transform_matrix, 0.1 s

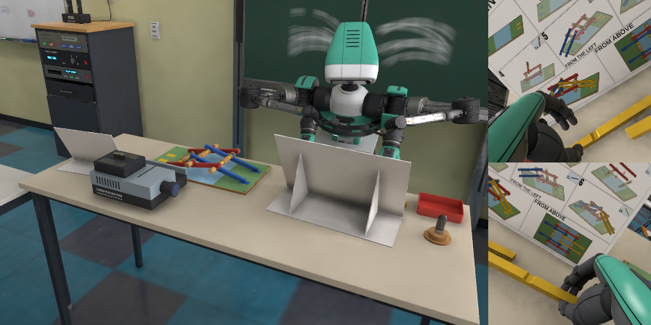R 550 -36 40, 1 18 -98, 100 -4 1, 9, tips 15 35 124, 23 59 125, 6 58 124, -10 40 59, -21 40 54. L 589 226 56, 0 0 -100, -100 -1 0, 28, tips 15 -25 124, 24 -68 125, 6 -68 125, -10 -40 66, -22 -39 60. Base. Camera 1936 311 715, -83 -37 -42, -42 91 2
right matrix: 0.034 0.999 0.011 0.550 0.983 -0.036 0.178 -0.036 0.178 0.005 -0.984 0.040; gripper: 0.009; thumb: 0.015 0.035 0.124; index: 0.023 0.059 0.125; middle: 0.006 0.058 0.124; ring: -0.010 0.040 0.059; little: -0.021 0.040 0.054
left matrix: 0.013 -1.000 -0.004 0.589 -1.000 -0.013 0.002 0.226 -0.003 0.004 -1.000 0.056; gripper: 0.028; thumb: 0.015 -0.025 0.124; index: 0.024 -0.068 0.125; middle: 0.006 -0.068 0.125; ring: -0.010 -0.040 0.066; little: -0.022 -0.039 0.060
base: 0.000 0.000 0.000

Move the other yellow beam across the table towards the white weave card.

right matrix: 0.033 0.999 0.014 0.550 0.983 -0.035 0.179 -0.036 0.179 0.007 -0.984 0.040; gripper: 0.000; thumb: 0.017 0.052 0.117; index: 0.022 0.049 0.122; middle: 0.005 0.051 0.121; ring: -0.010 0.041 0.058; little: -0.021 0.041 0.052
left matrix: 0.013 -1.000 -0.004 0.589 -1.000 -0.013 0.002 0.226 -0.003 0.004 -1.000 0.052; little: -0.021 -0.039 0.060
